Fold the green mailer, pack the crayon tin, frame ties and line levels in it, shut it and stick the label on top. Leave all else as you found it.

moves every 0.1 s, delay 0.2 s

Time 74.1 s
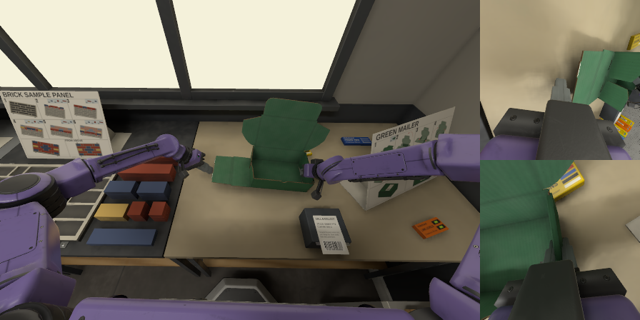C551 R570652357494582556599511496012e603542282 L471653361560580510580441490000e392583291 E502550

R500511500499500493500 L537471502499503484528
R501511500500500494500 L538480503
R501511500500500494500 L537489503500501496540
L537495502500500504533
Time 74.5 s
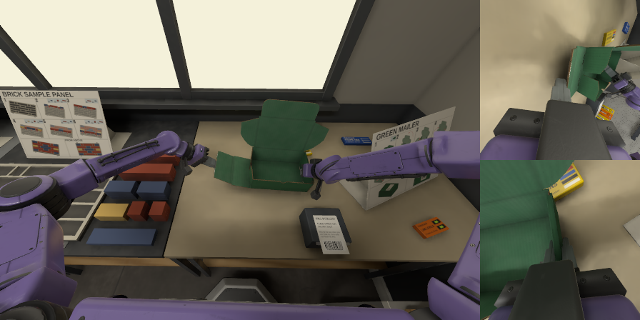C551 R571652357498583556600505495012e601541283 L480644361573568508568428488007e393586291 E502550

L535497503500498510540
L535492503500498514533
L537489502500498515500
L542485501501498514500e535470521
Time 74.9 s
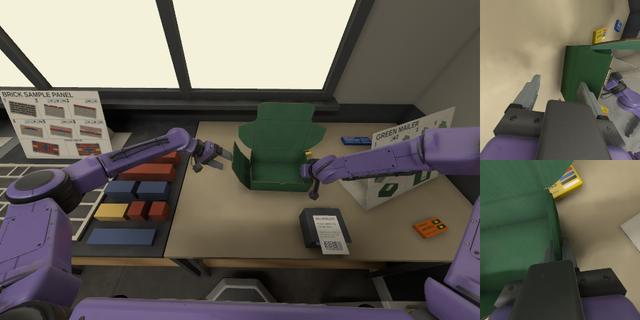C551 R571652357503583556600500495012e598540284 L491640361573568508568428488086e398584295 E502550

L544486501501498512500e537474519
L541496502503499509500e535483516
L535509502504499508500e532490513
L528517502507498510500e529489510
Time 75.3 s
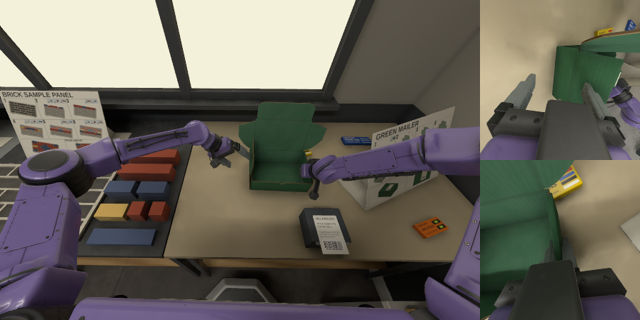C551 R570652357502583556600501495012e598540284 L502636361562578510578439490093e408575302 E502550

L521521502510497513500
L513522501512496517500
L505524501513495520500
L498523501513494521500
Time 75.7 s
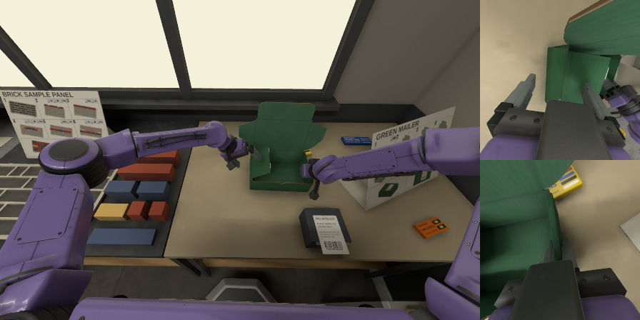C551 R571652357503583556600500495012e598540284 L512639361554583516584448488093e418571305 E502550

L493520501513493522500
L495518498513492523500e543473500
L499516497513492523495
L502512498513492520500
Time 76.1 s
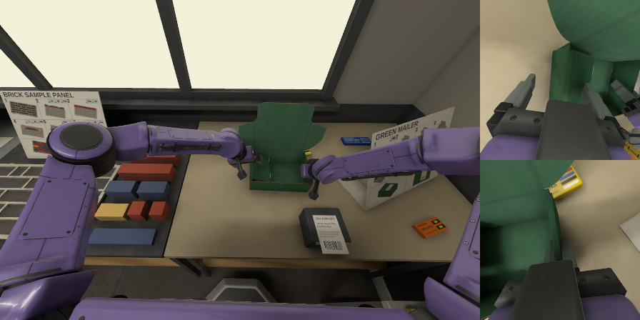C551 R571652358503583556600500495012e598541285 L512644362535588531594467487094e427561307 E502550

L501511500513493516491
L500513501513493514500
L500513502512494512500
L501509502509496508500
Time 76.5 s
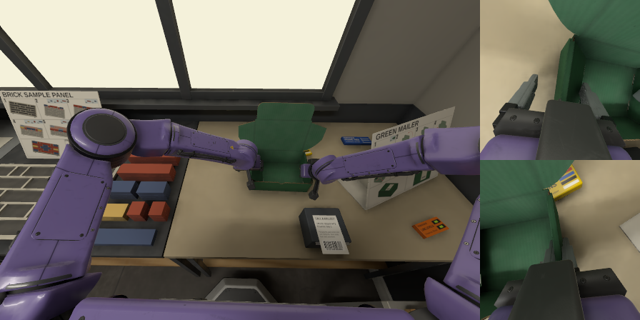C551 R570652357503583556600500495012e598540285 L512648360513588546599489493085e441555306 E502550

hold
L500504502502499502500
L500503502501499501460
L501503502500500501460
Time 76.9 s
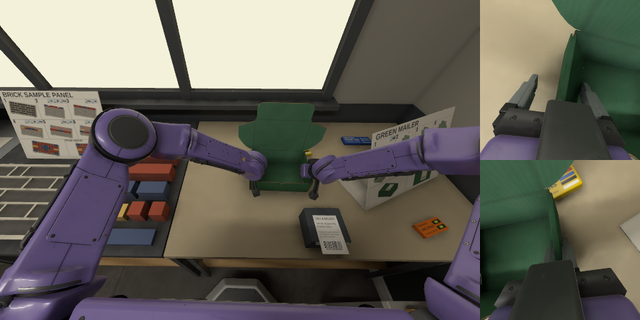C551 R570652357503583556600500495012e598540284 L512651360502583556600499497085e449554305 E502550

L501502502500500501460
L500501502499500500460
L500501502499500500460
L497502503500499501482
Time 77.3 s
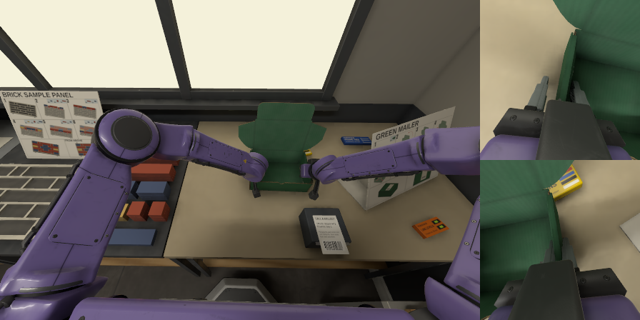C551 R570652357503583556600500495012e598540284 L512651360501583556600500498043e450554305 E502550

hold
hold
hold
R502510501500500500508 L499502503499499500508
R501508504 L499504506499500500500
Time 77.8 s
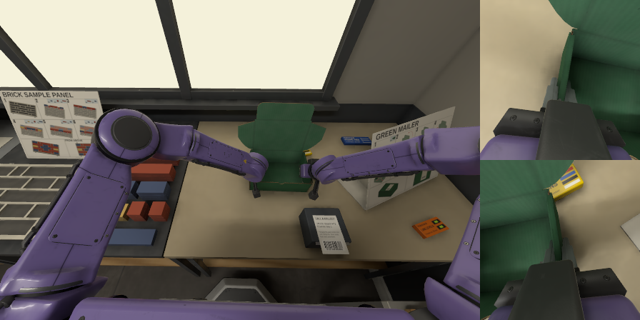C551 R570652357502583556600500495012e598540284 L512651360502583556600500497013e451554305 E502550

R501506507500501500500 L499506509500502500500
R501507508500501500508 L499508509
R501509507 L499510507
R502511505 L499513505
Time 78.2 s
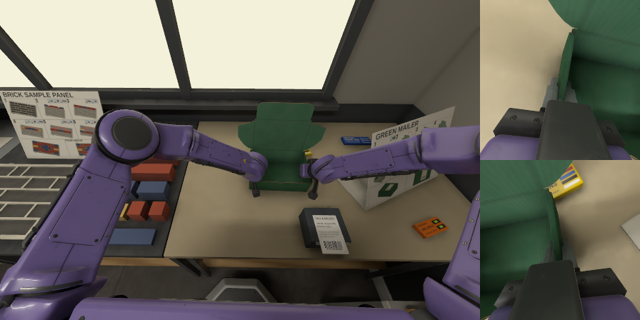C551 R570652358503583556600500494013e597540285 L512652361503583556600500495013e450554305 E502550

R502514504 L498515504499501500508
R502516504 L498517504
R502517504e503512505 L498518504
R502518504 L498518505500500500500
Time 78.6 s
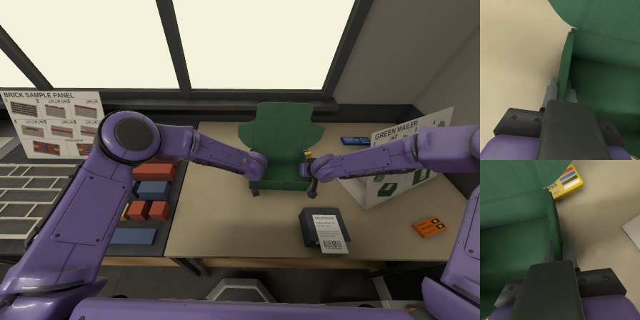C551 R570653359503583556600500494014e596541287 L512652362503583556600500495014e450555306 E502550

R502518505
L498517505
hold
R502517505
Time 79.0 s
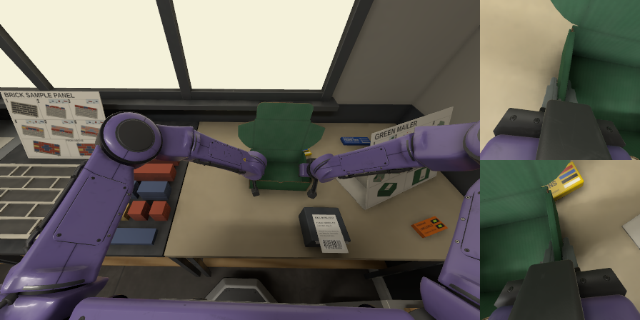C550 R570653360503584555600500494014e595541288 L513653362503584555600500495014e451556307 E502550

hold
hold
hold
hold
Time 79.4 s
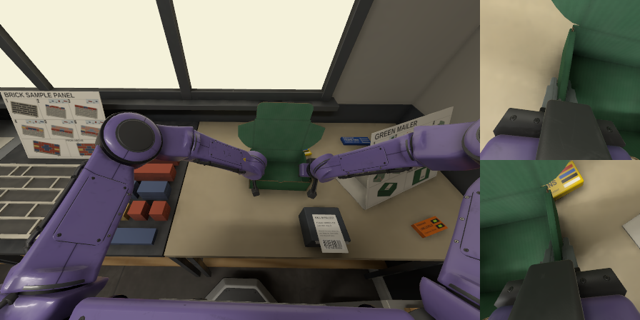C550 R570653359503584555600500494014e594540288 L513653362503584554600500495014e451556307 E502550

hold
hold
hold
hold
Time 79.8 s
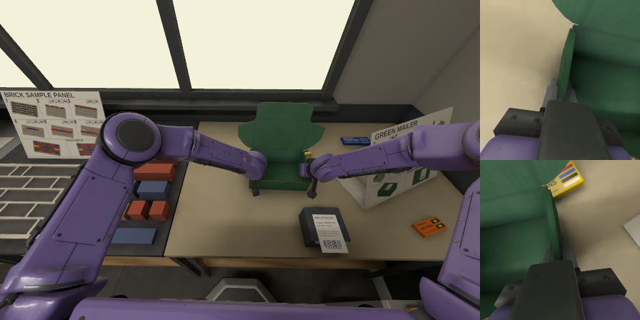C550 R570653359503584555600500494014e594540288 L512653362503584554600500495014e451556307 E502550

hold
hold
hold
R502511505 L499510506
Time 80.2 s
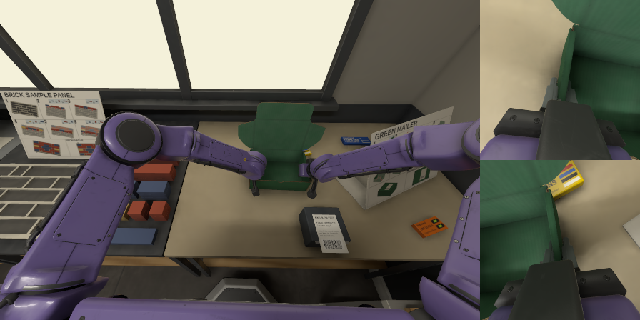C550 R570653359503584554600500494014e594540288 L512653362503584554600500495014e451556307 E502550

R502506505 L499505506e498502501
R501502505 L499502506
R501500505 L499499506
R501502505 L499501506
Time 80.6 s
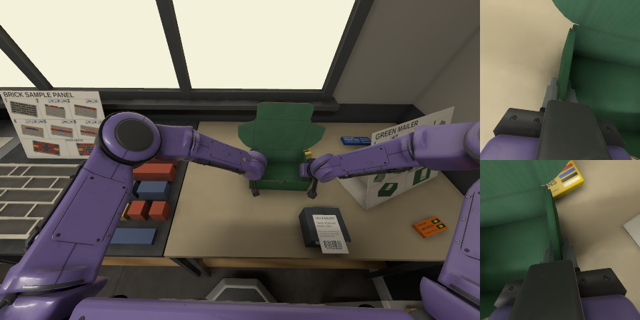C551 R570653358503584554600500494014e594540287 L512653361503584554600500495014e450556306 E502550

R501505504502500500508 L499505504
R501508502 L498508502
R502511502 L498510502
R502514502 L498514502
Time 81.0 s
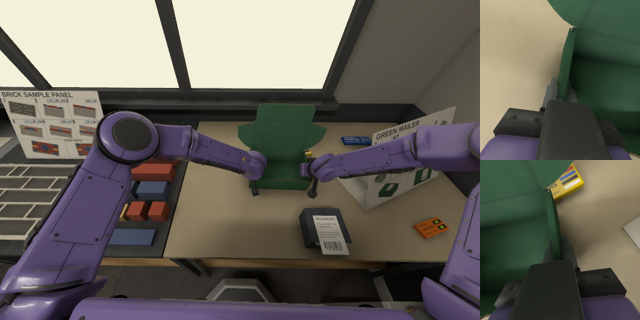C551 R570653359503583555600500494014e595540286 L512653361503583555600500495014e449556305 E502550

R502517502 L498516502
R502517502 L498517502
R502518501
L499517502
